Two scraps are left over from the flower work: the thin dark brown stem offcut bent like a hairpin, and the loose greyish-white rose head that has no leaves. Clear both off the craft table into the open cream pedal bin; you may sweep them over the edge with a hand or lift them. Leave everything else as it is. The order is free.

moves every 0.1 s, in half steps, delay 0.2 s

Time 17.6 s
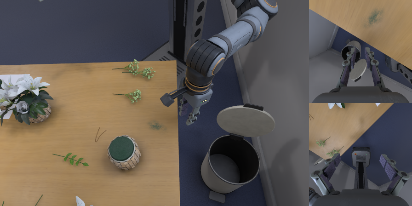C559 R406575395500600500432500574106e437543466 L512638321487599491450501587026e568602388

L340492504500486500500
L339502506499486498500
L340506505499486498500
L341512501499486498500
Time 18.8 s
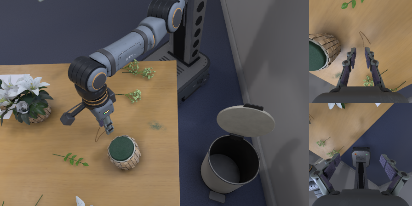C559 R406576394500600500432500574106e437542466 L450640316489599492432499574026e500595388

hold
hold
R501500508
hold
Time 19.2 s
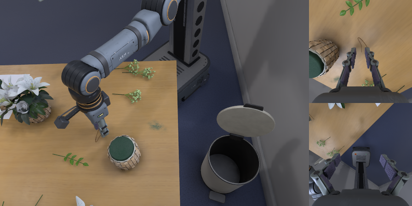C559 R406575394500600500432500574106e437542466 L445641314489599491432499573026e497589388

L502498505499500498486
L501502506497498499500
L500506509497496497500
L500512509
L500518509
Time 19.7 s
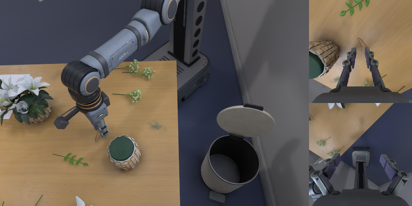C559 R406575395500600500432500574106e437542466 L445642314489599490432500573022e497589388

L501520506
L502520505
L502516505
L502512505
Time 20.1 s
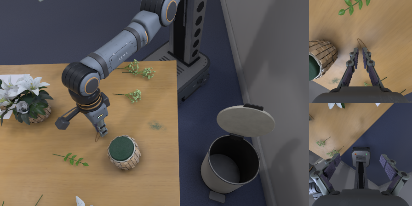C559 R406575395500600500432500574106e437542466 L445644315490599489431501572012e497590389

L502508505
hold
hold
hold
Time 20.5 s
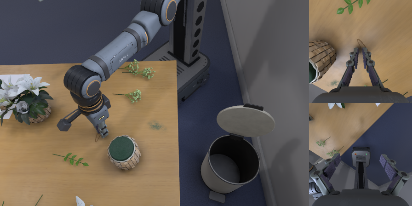C559 R406575395500600500432500574106e437542466 L445646314490599489431501572012e497590389

hold
L502504505500500500488
hold
hold
hold
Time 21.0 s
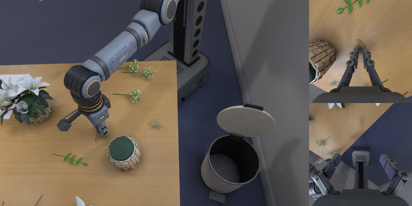C559 R406575395500600500432500574106e437542466 L445646315490599489431501572012e496589388

L504504505499500498500
hold
hold
hold
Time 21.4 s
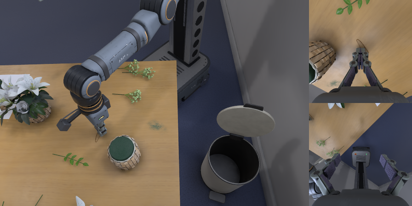C559 R406575395500600500432500574106e437542466 L444647315490599489431501572000e496589388

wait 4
L505502506
L505494506
L507484506
L509470509
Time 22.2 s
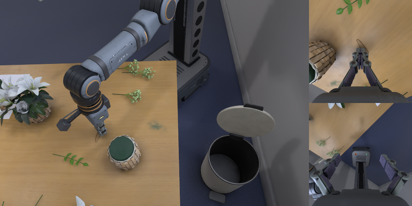C559 R406575395500600500432500574106e437542466 L444647315490599489431501572000e496589389

L511458510
L512456512
L512462512
hold
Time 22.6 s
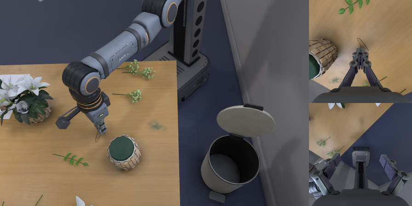C559 R406575394500600500432500574106e437542466 L445643315490599489431501572000e497592389

hold
hold
hold
hold
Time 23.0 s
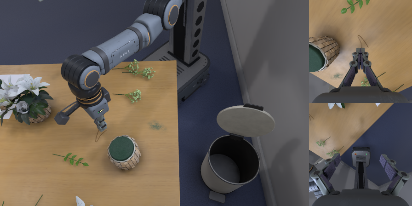C559 R406575395500600500432500574106e437542466 L446639316490599489431501572000e498594389

L496500502496486502529
L489504496495470504500
L481508491490448507500
L474512485487432510500
L472518486487428510500
L476524486487434510500
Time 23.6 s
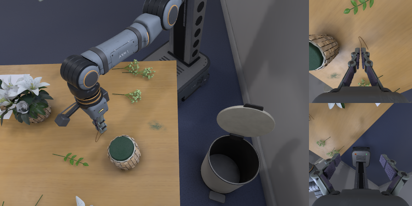C559 R406575395500600500432500574106e437542466 L445640315490599486423501563010e498594389

L483526492492454506500
L492528497
L498520501
L502512504498496501487
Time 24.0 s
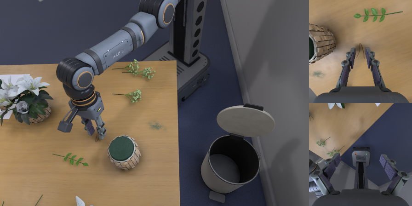C559 R406575395500600500432500574106e437542466 L441644312492597477406500533029e495593391

hold
hold
hold
L502502505500502500500
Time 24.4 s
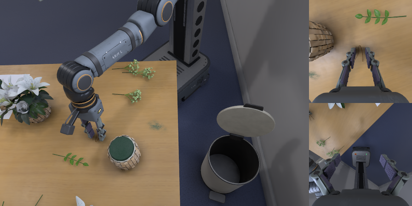C559 R406575395500600500432500574106e437542466 L440646312493597476404500528028e494592391

L506502513500506500500
L510502522502514499500
L518504536507532497500
L526504548514552492500
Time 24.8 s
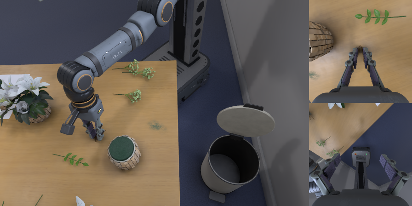C559 R406575395500600500432500574106e437542466 L440646312492597475404500529016e494593391

L533504555520572487500
L540504555525586482500
L544506550525594478500
L549506546523598477500
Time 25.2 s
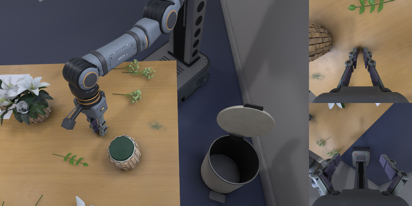C559 R406575395500600500432500574106e437542466 L443646317490598481412500548016e498601392

L556504538517600479500
L563504533512600482500
L575504526508598488500
L587504518503590492500
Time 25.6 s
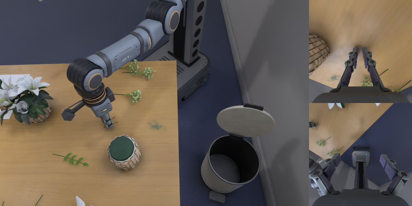C559 R406576395500600500432500574106e437542466 L449647323495600496445501584016e500601391

L601502510502568495500
L611502503501542497500
L621502501
L626502498
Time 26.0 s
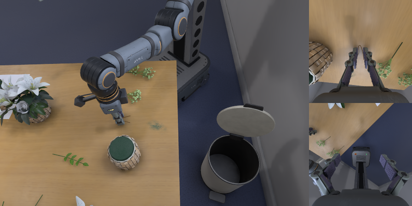C559 R406575395500600500432500574106e437542466 L460647326499600499489500599016e507609391

L626502498
L626502498
L619502497
L610502497
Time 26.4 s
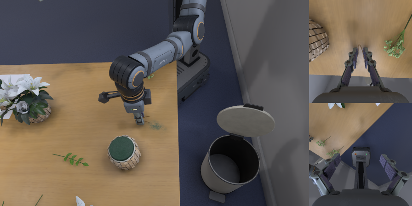C559 R406575395500600500432500574106e437542466 L478647325499600499497501600017e523615390

L593502498
L576502499
L557502501
L542502501
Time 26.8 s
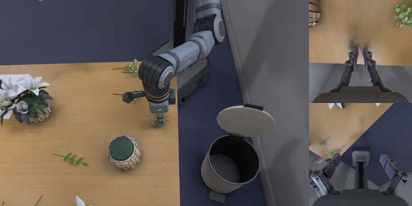C559 R406575395500600500432500574106e437542466 L493647325499600500497500600016e539616388

hold
L514500502499502498506
L508498503
L506492504
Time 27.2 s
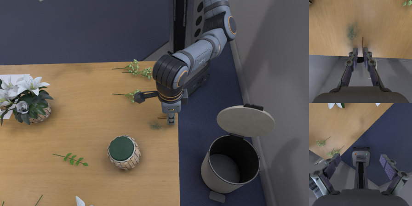C559 R406575395500600500432500574106e437542466 L502647324500600500497500600016e546615388

L506484504500500500500
L509476505500502500511
L518476507500508500500
L532482508500514500500
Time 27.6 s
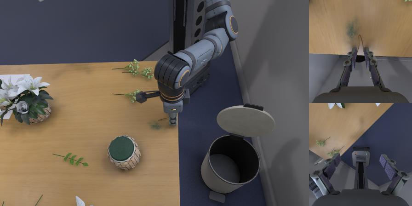C559 R406576394500600500432500574106e437542466 L503646324500600500498500600022e547614388

L550490508500514500500
L556496508
L552500509
L538500507
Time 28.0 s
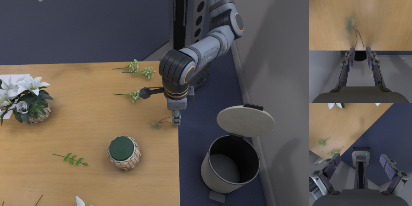C559 R406576395500600500432500574106e437542466 L507644325500600500503500600033e552612388

L523500507
hold
hold
hold
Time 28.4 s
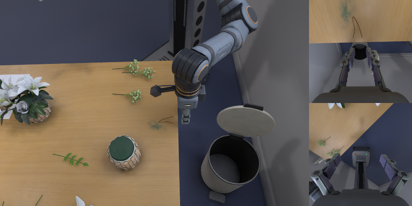C559 R406575395500600500432500574106e437542466 L513644326500600500505500600033e561609389

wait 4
L503500503
hold
hold
hold
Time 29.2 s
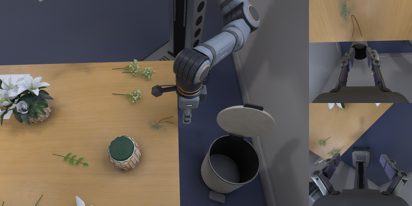C559 R406575395500600500432500574106e437542466 L514644326500600500505500600033e561608389

hold
L483496501500494500496
L462496497500488500500
L432496495500480500500
L411496492500474500500
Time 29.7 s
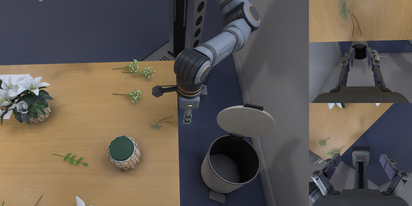C559 R406575395500600500432500574106e437542466 L514645326500600500504500600033e561608389

L412500493500474500500
L423504495499478498500
L449512499497486499500
L470518500
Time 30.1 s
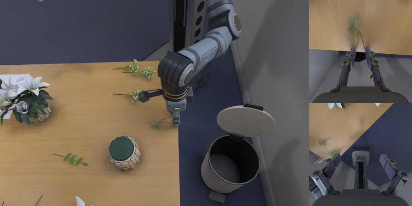C559 R406576395500600500432500574106e437542466 L503645324500600501493499600029e547614388

L486516502498496501500
hold
hold
hold
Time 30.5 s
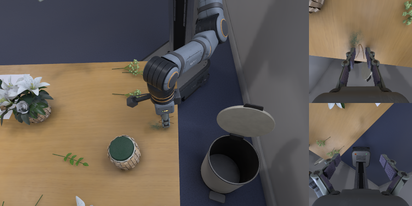C559 R406575395500600500432500574106e437542466 L496647323500600500487500599029e539615388

L497506503500500500490
L497506503500500500490
L497506503500500500490
L498506501500500500490
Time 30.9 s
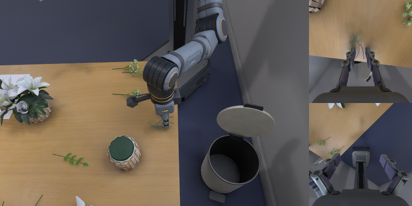C559 R406575395500600500432500574106e437542466 L496647324500600500486500599028e539615388

hold
hold
hold
hold
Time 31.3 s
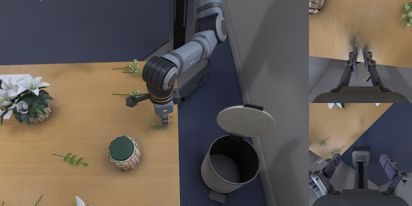C559 R406575395500600500432500574106e437542466 L496647324500600500486500599016e539615388

hold
L503504503500504500500
L508504503500508500500
L516504502500518500500
L523504503500526500500
L531504501500536500500
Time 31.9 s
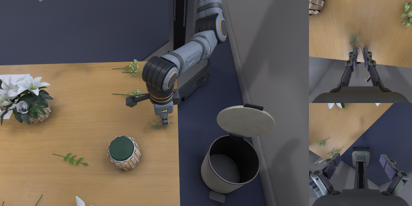C559 R406576395500600500432500574106e437542466 L496647324500600500488500599016e539615388

L534504502500538500500
L535504500500534500500
L530504500500524500500
L524504500
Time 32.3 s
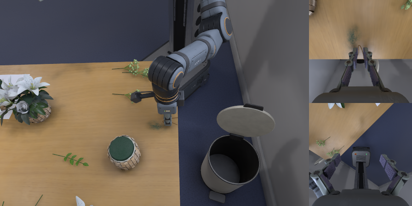C559 R406575395500600500432500574106e437542466 L500647324500600500505500600016e543615388

hold
L512504501499504498500
hold
hold
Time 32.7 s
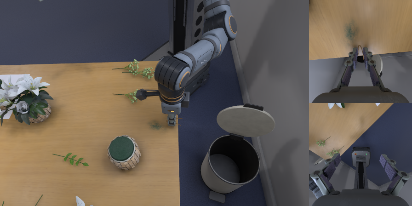C559 R406575395500600500432500574106e437542466 L503647323500600500513500599016e546614388

hold
L503504503500500500500
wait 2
L503500503500500500506
L503496503
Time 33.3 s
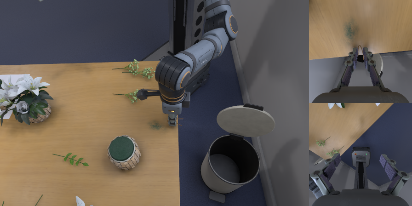C559 R406575395500600500432500574106e437542466 L503647323500600500514500599016e547614388

L503486503
L508480503500498500516
L519476503500490500500
L534480502500482500500
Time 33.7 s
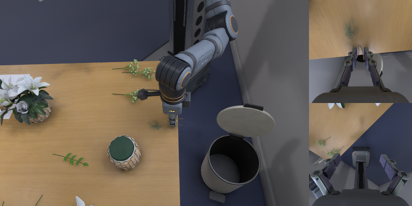C559 R406576395500600500432500574106e437542466 L503647323500600500514500599022e547614388

L549488502
L557496501
L551500501500494500500
L540502502
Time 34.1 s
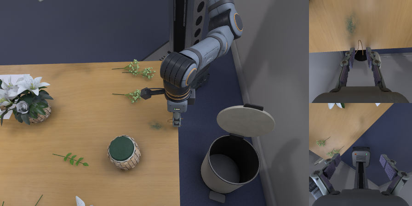C559 R406575395500600500432500574106e437542466 L506644323500600500508500600032e551612387

hold
L512498503
hold
hold
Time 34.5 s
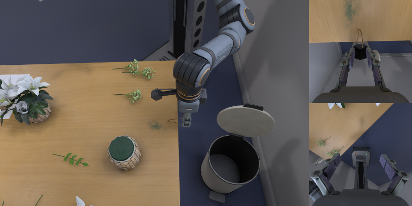C559 R406575395500600500432500574106e437542466 L514644323500600500505500600033e558609388

hold
L503500507500502500479
L506502513
L507508515
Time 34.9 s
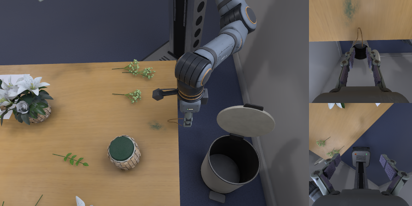C559 R406575395500600500432500574106e437542466 L514645323500600500505500600033e559609388

L506514513
L502518510
L499520507
L494516505
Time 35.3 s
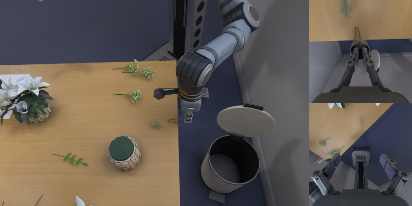C559 R406575395500600500432500574106e437542466 L515646324500600500506500600012e561608389

L487510506
L484504503
L482500504
L485498505
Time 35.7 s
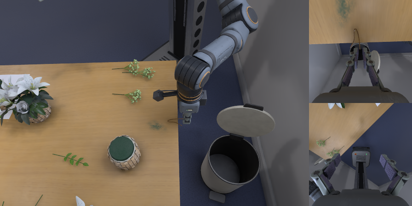C559 R406575395500600500432500574106e437542466 L514649325500600500506500600012e561610389

L489498505
hold
hold
hold
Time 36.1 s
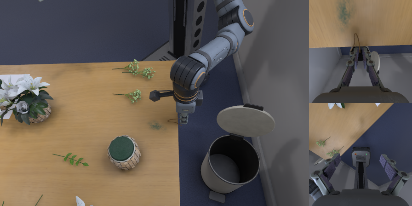C559 R406575395500600500432500574106e437542466 L512649325500600500505500600012e558611389

L499498503500500500488
hold
hold
L501496502
hold
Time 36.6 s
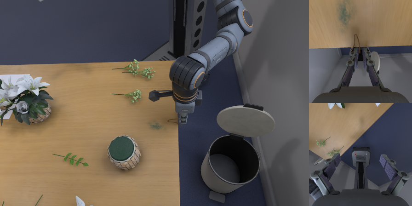C559 R406575395500600500432500574106e437542466 L511649325500600500506500600011e558612389

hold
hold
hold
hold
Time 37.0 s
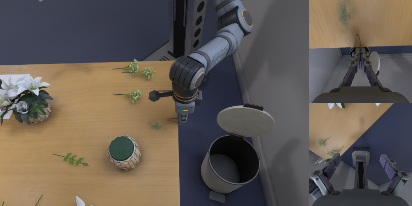C559 R406575395500600500432500574106e437542466 L511649325500600500506500600000e558612389

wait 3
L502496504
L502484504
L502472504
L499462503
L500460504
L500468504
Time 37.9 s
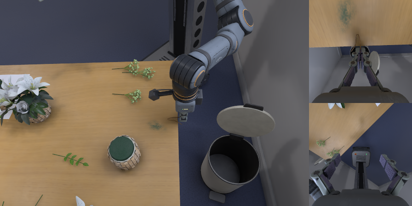C559 R406575395500600500432500574106e437542466 L511647325500600500506500600000e558611389

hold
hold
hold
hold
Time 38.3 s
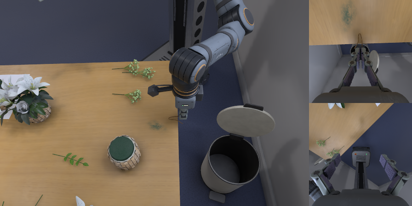C559 R406575395500600500432500574106e437542466 L511643325500600500506500600002e558610388

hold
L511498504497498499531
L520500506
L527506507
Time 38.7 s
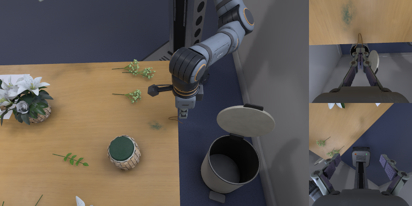C559 R406575395500600500432500574106e437542466 L511643325500600500505500600000e558610388

L528508509
L521508508
hold
hold
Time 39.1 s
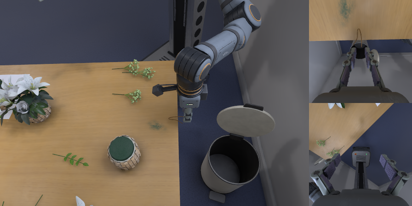C559 R406575395500600500432500574106e437542466 L515644326500600499505501600031e562608389

hold
hold
L502498505500500500480
L501502508503500501500
L501508508
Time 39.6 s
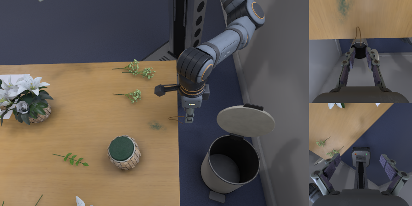C559 R406576395500600500432500574106e437542466 L516645326500600499505501600031e565607389

L501514506
L500520504
L498522505
L494520505
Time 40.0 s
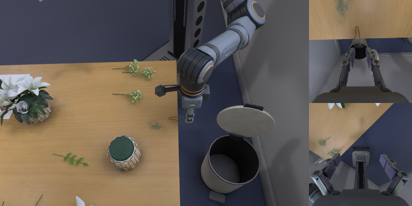C559 R406575395500600500432500574106e437542466 L516646327500600501505499600031e565607389

L489512505
L482506504
L480500504
L484498503
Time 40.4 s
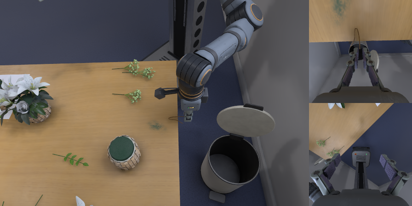C559 R406575395500600500432500574106e437542466 L515649327500600501505499600011e564609390

L486498504
hold
hold
hold
